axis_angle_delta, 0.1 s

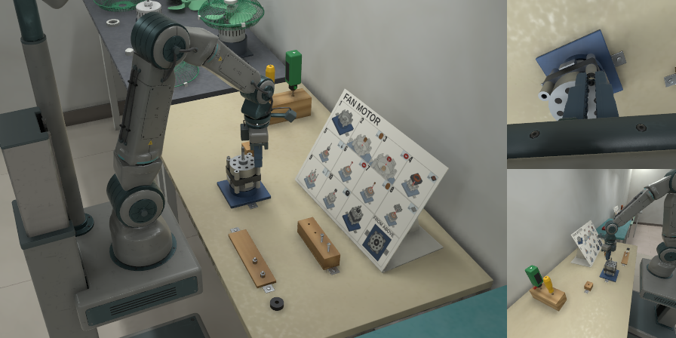R 421 109 119, 0 -1 -100, -34 -94 1, 8. Base. Camera -139 -1171 1112, 32 74 -59, 92 -40 -1

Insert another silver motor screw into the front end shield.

position: 0.0 0.0 -0.4; gripper: 0.0
base: 0.0 0.0 0.0
